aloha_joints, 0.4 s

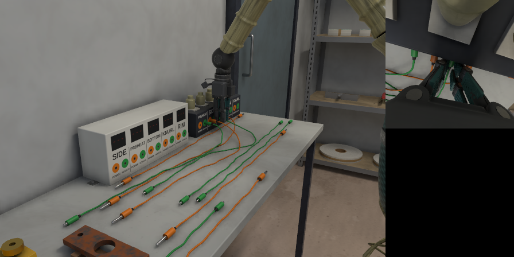R joints 144 14 -16 109 -3 -31 -2, 668 -456 56, 1 -1 -100, -28 -96 1, 13. Torso joints 541. Camera 423 799 433, 26 -91 -32, -96 -28 -1
[2.514, 0.248, -0.282, 1.909, -0.061, -0.549, -0.038, 0.11, 0.541]

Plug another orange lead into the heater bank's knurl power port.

[2.517, 0.248, -0.283, 1.908, -0.061, -0.552, -0.038, 0.21, 0.541]
